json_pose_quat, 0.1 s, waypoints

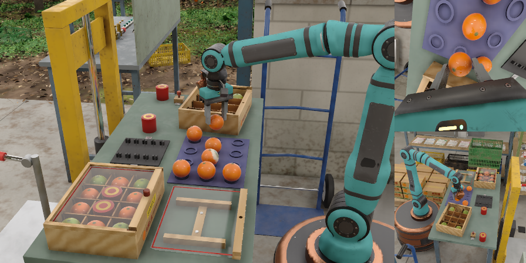R 548 -98 899, 0 0 -100, 72 70 0, 55. Base. Camera 225 1265 1570, 25 -85 -46, -96 -27 -2
{"arm": {"position": [0.548, -0.098, 0.899], "rotation": [0.001, 0.389, 0.921, 0.002], "gripper": 0.055}, "base": [0.000, 0.000, 0.000]}

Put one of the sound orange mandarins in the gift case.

{"arm": {"position": [0.561, -0.127, 0.948], "rotation": [0.000, 0.388, 0.922, 0.001], "gripper": 0.052}}
